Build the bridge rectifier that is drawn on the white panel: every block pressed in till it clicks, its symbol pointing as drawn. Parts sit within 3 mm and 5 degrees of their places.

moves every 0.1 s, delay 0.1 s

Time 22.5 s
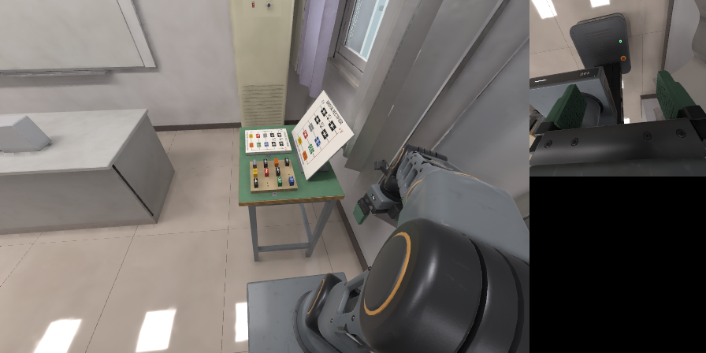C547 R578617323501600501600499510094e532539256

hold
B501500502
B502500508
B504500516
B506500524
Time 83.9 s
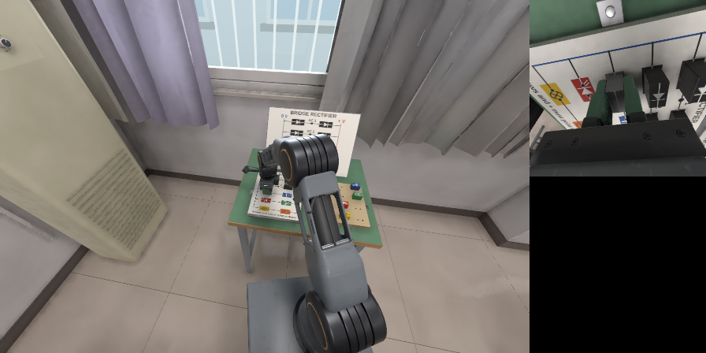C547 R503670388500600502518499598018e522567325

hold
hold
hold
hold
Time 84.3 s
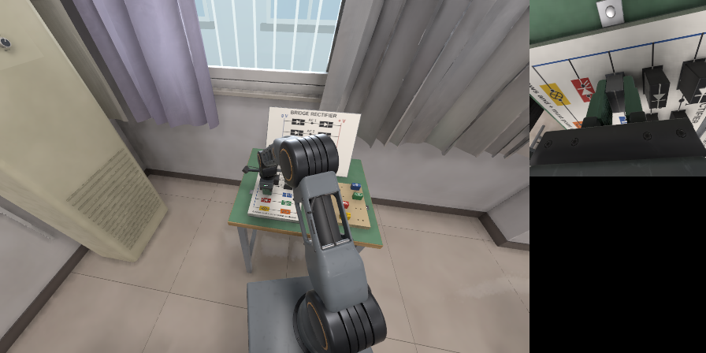C547 R503670387500600501518499598018e522566324

hold
R500499500
R500498500
hold
hold
R500500500
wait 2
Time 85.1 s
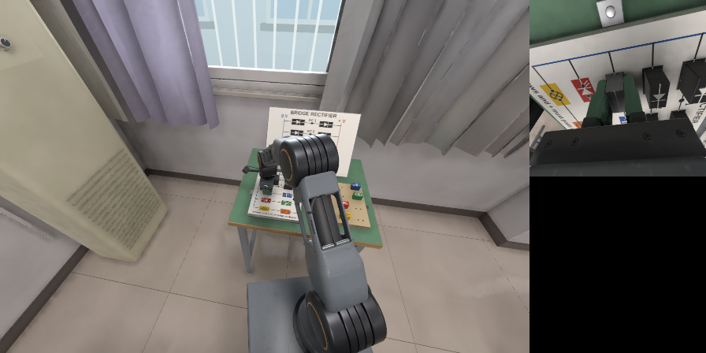C547 R503670387500600501518499598018e522566324

hold
R500500500500500500510
R500500500500500500507
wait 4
R500497500500500500505
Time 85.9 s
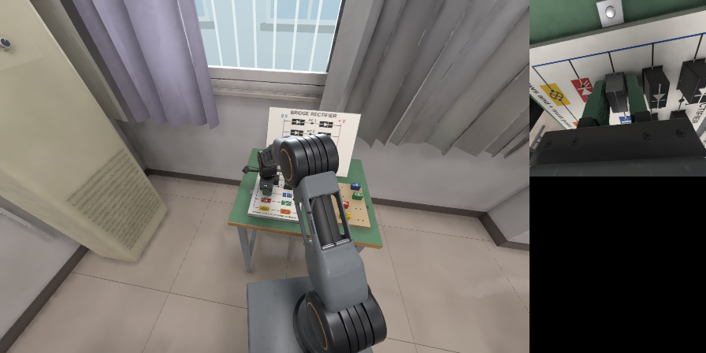C547 R503670387500600501518499598025e522566324

R500491500
R502484500
R507477500
R517475501
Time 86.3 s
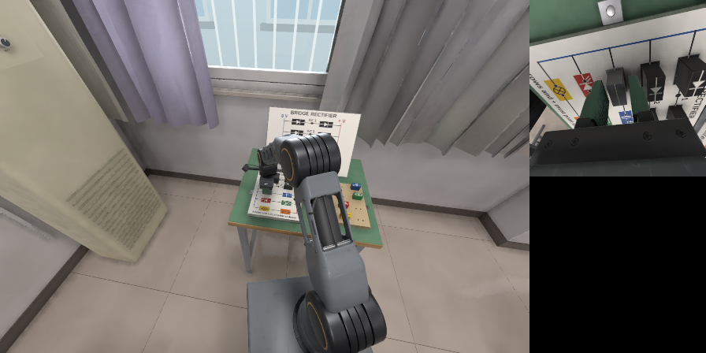C547 R504665387500600501518499598030e523563321

R532479502
R544487503
R551494503
R553499502
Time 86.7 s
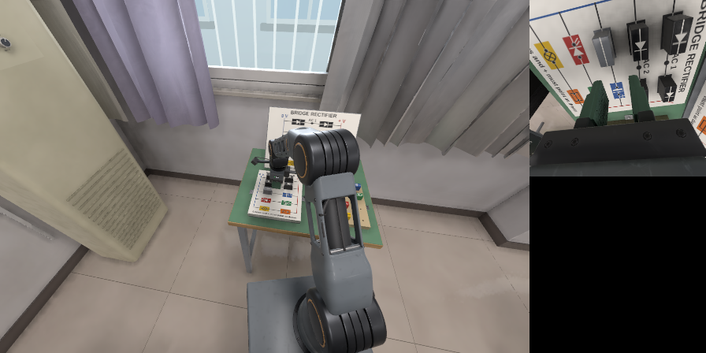C547 R522657388500600501518499598030e532559319

R553500503
R553500503
R554500503
R553500503
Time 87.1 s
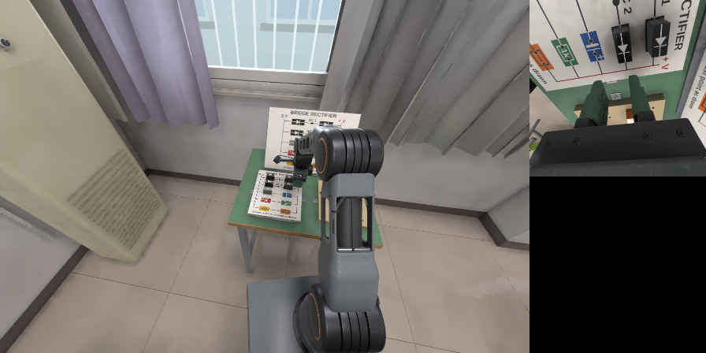C547 R542657389500600501518499598030e542559319

R553500503
R553500503
R554500504
R554500503500500500500
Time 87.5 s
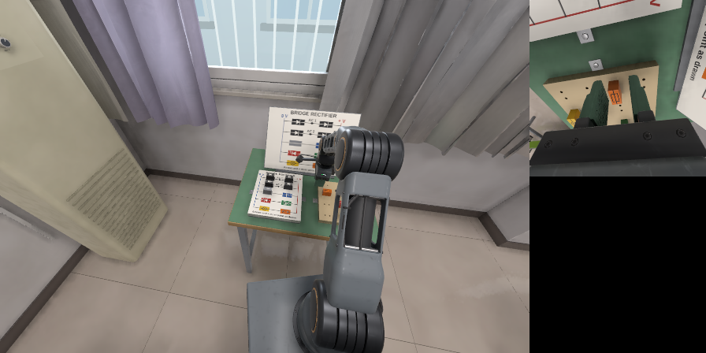C547 R565657391500600501518499598030e552562321

R554501503
R553500503
R551501504
R548503503
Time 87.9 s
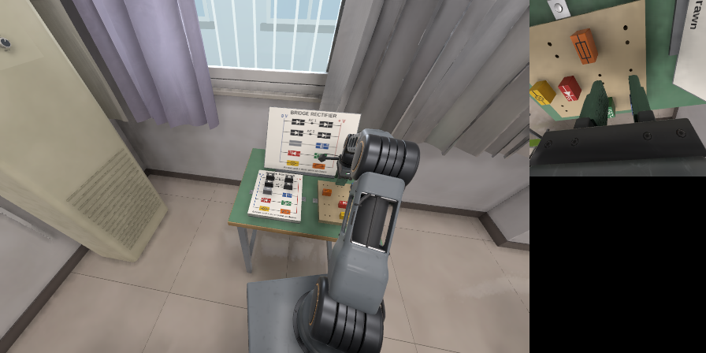C547 R589657392500600501518499598030e563568323

R540507502
R530509502
R517511501
R508509501
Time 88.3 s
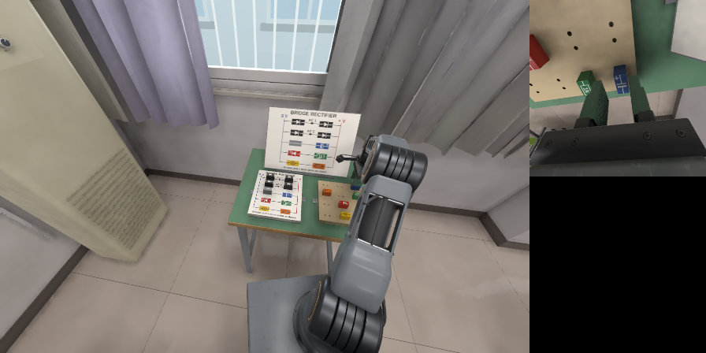C547 R604661393500600501518499598030e569575324

R503505500
hold
R500500500
hold
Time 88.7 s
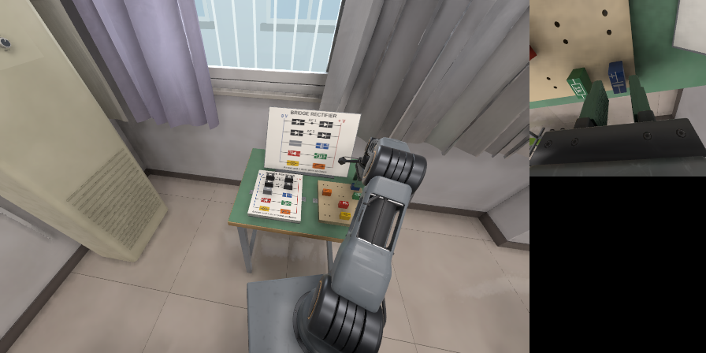C547 R606662393500600501518499598030e570575325

hold
R499505500
R499510500
R499514500
R500514501
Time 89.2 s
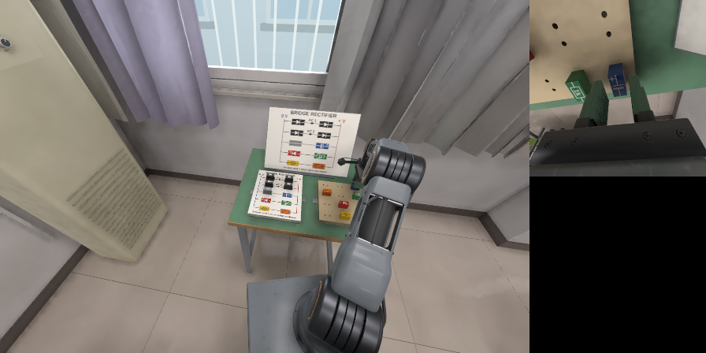C547 R605665393500600501518499598030e570577326

R500512500
R500509500
R500505500
R500503500500500500479
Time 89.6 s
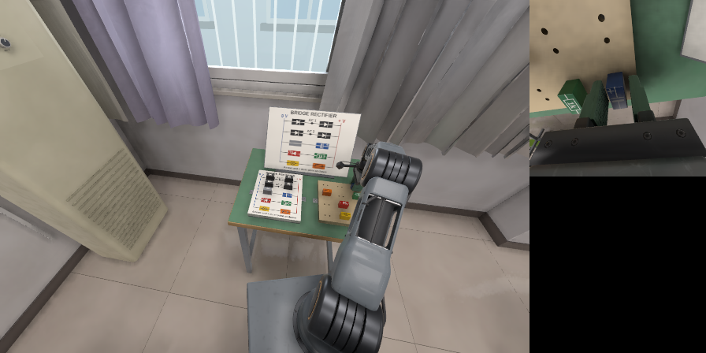C547 R605670393500600501518499598030e571579327

hold
hold
hold
hold
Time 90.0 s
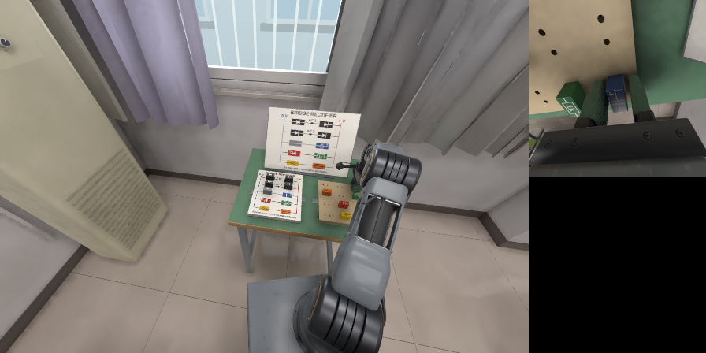C547 R605671393500600501518499598024e571579327

hold
R500499500
R500494500
R500488500
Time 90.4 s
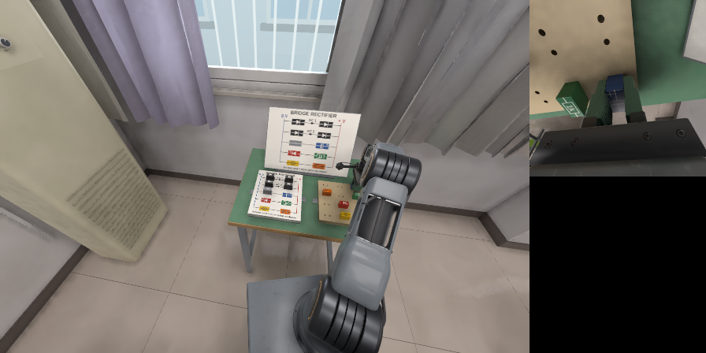C547 R605670393500600501518499598018e571579327

R498479500
R495472500500501500500
R486472498500506500500
R477476497500512500500
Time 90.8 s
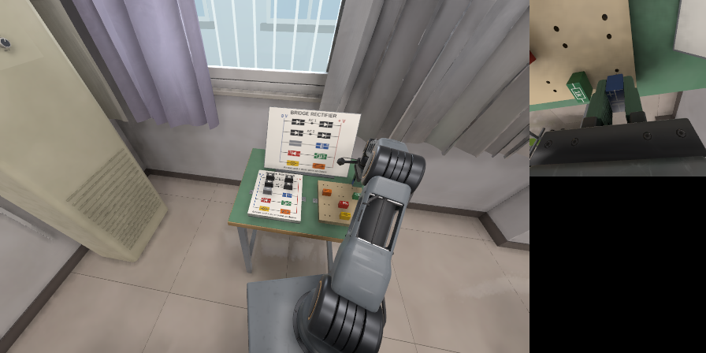C547 R604661393500600501520499598018e568572324

R470483496499520500500
R467489496499528500500
R465496496500536500500
R465499496500543500500
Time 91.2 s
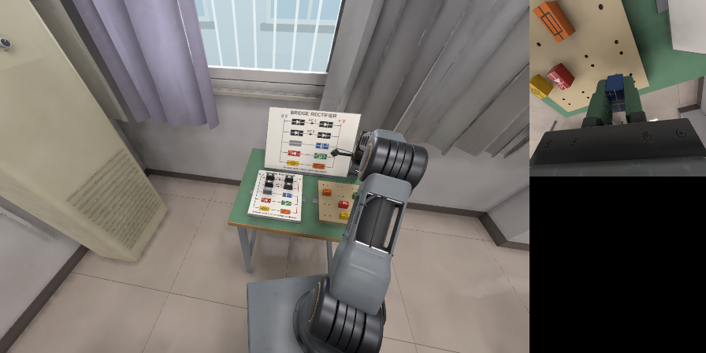C547 R591654391501600501552499586018e561565321

R465500495500547500500
R465499496500549500500
R465500495500549500500
R464500496500549500500
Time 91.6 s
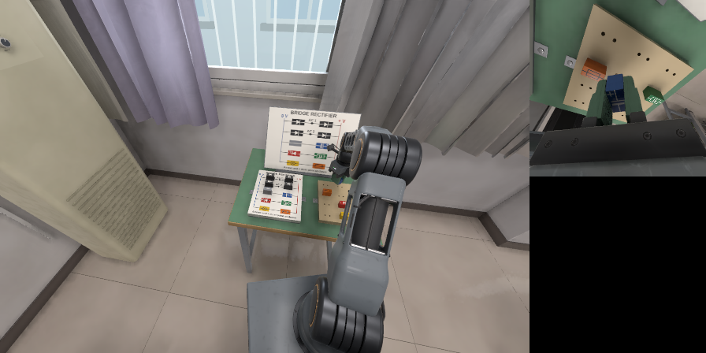C547 R575654390501600501595499532018e553560319

R465500496500548500500
R465500495500548501500
R465500495501549501500
R465499496501549500500
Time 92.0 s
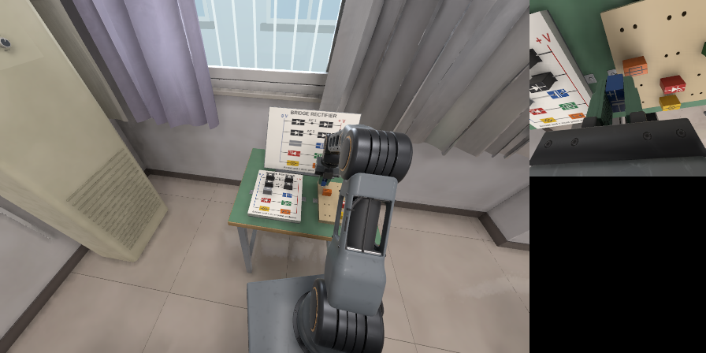C547 R560654387501600501592500461018e547557317

R464500496500549500500
R464500496500549501500
R465500495500548501500
R465501495500544501500
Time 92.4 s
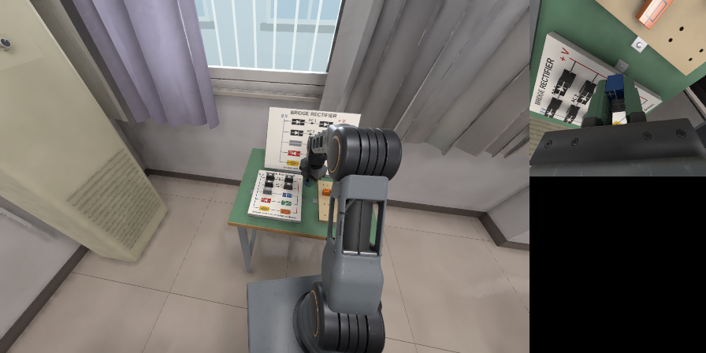C547 R544654386501600501543500410018e540556315

R465505496500538500500
R468511496500531500500
R473517497500522500500
R479521497501514501500
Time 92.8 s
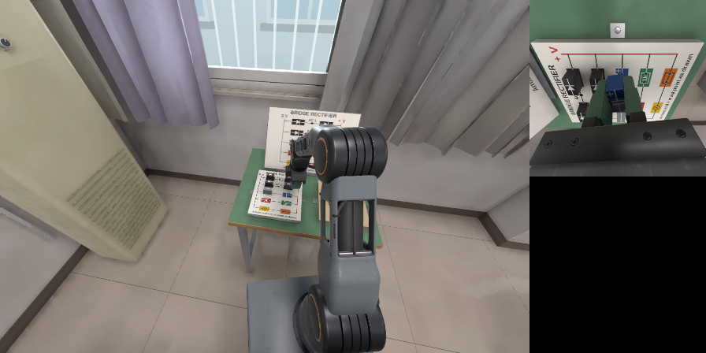C547 R530657384500600501492501400018e534557317

R488520498500507501500
R496515499500503500500
R500508500
R500502500
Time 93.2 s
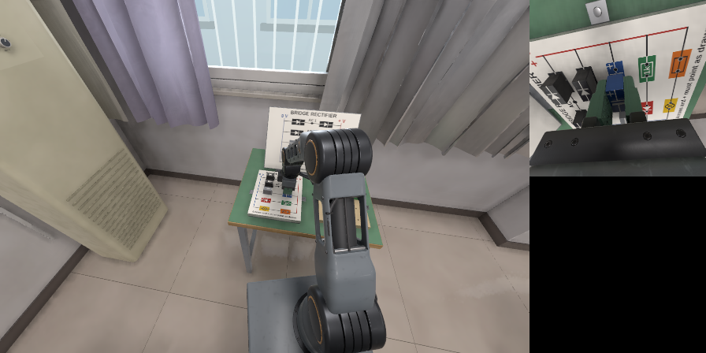C547 R525665383500600501482501402018e533559319

hold
hold
hold
R501501500
R501503501
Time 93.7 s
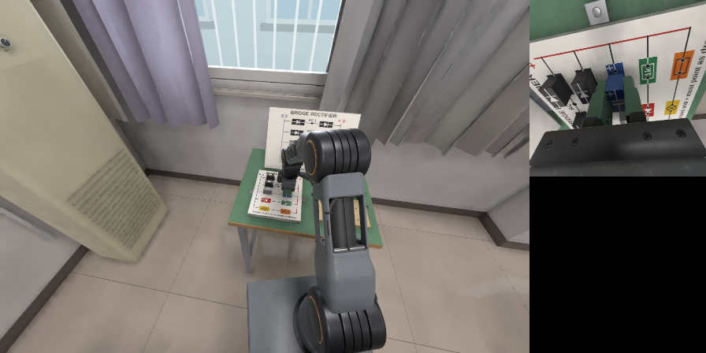C547 R525665383500600501482501402018e533559319

R501505501
R500505500
R500505500
R500505500
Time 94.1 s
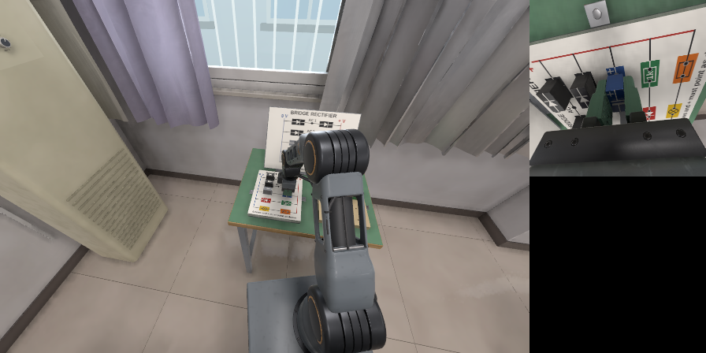C547 R526667384500600501482501402018e533561321

R500506500
R500506500
R500505500
R500505500
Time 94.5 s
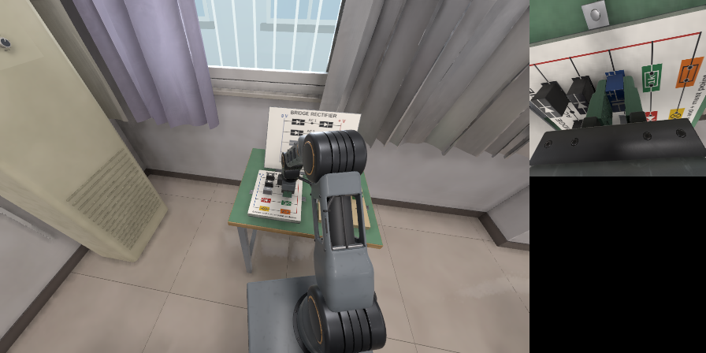C547 R526670384500600501482501402018e533562322

R500506500
R500508500
R500511500
R500513500
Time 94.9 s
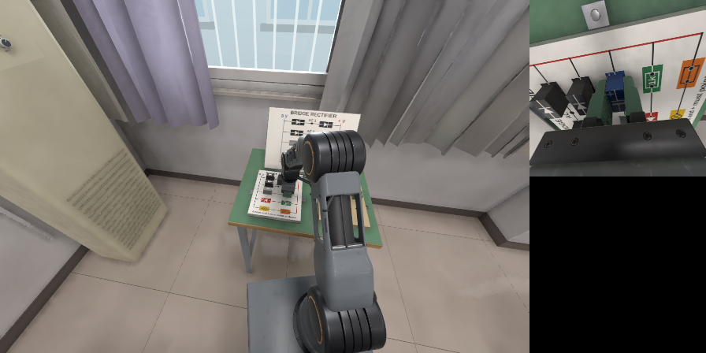C547 R526670384500600501482501402018e532562323

R500500501
hold
hold
hold
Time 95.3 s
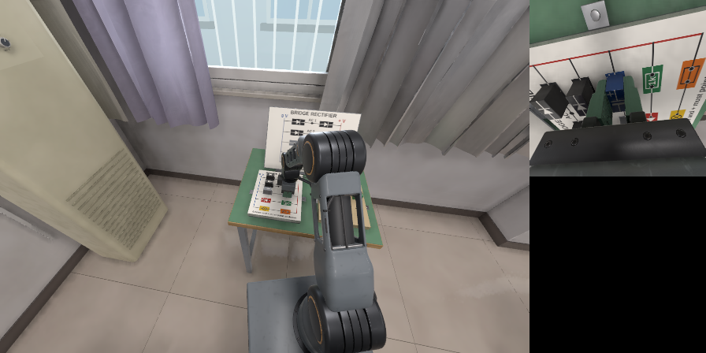C547 R526670384500600501482501402018e533562322

hold
hold
R500499500
R500498500
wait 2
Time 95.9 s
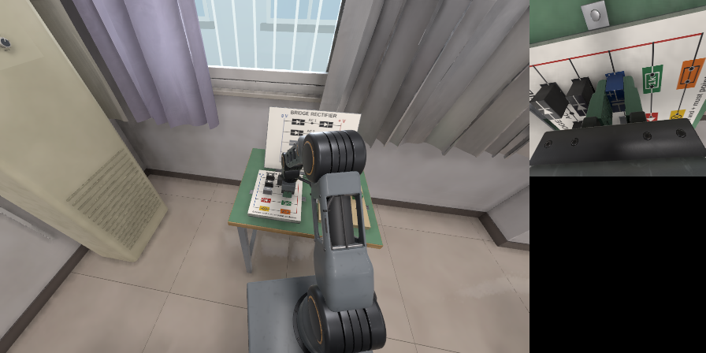C547 R526670384500600501482501402018e533562322

R500500500
hold
hold
hold
R500500500500500500510
R500500500500500500507
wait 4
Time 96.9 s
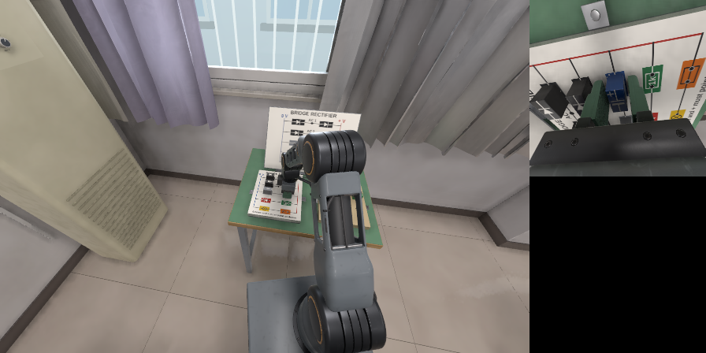C547 R526670384500600501482501402025e533562322

R500498500500500500505
R500492500
R502485500
R506480498
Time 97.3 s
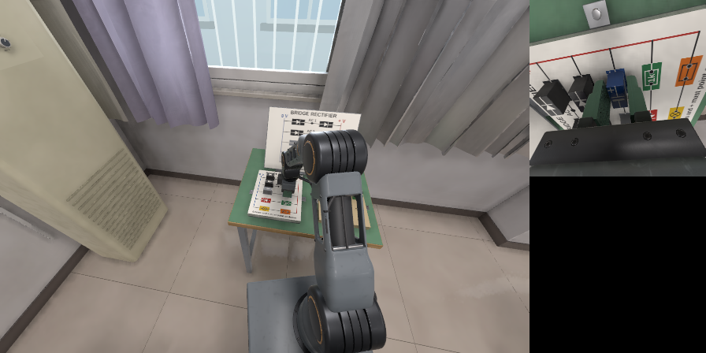C547 R526667384500600501482501402030e533560320

R514478496
R526481493
R537486491
R545493489
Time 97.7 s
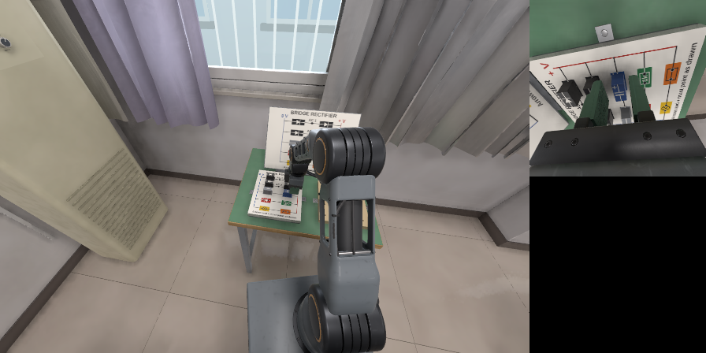C547 R536659381500600501482501402030e538555315

R548498488
R548500487
R548500487
R548500487
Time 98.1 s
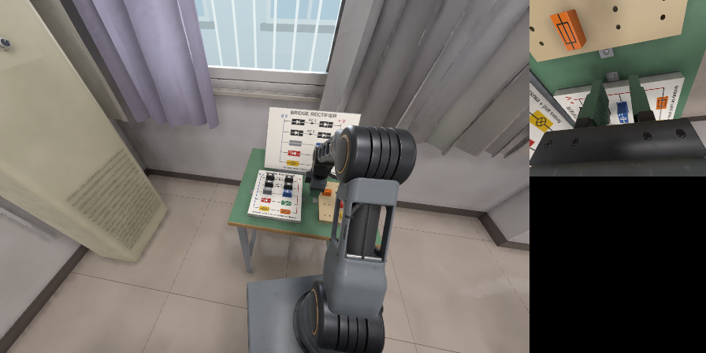C547 R557658375500600501482501402030e547553311

R547500488
R545501489
R541504490
R534507491
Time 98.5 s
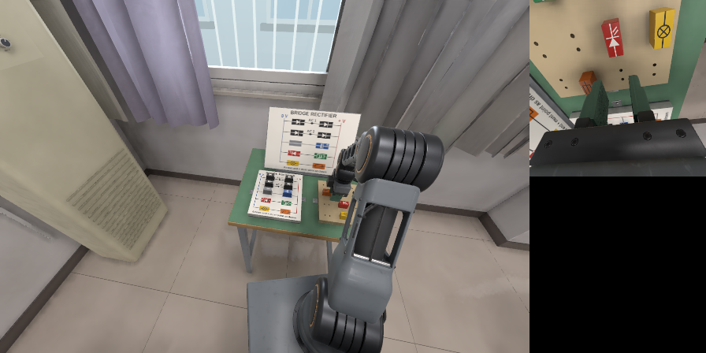C547 R577659370500600501482501402030e555553310

R524510494
R514510497
R507508499
R502504499500499500500
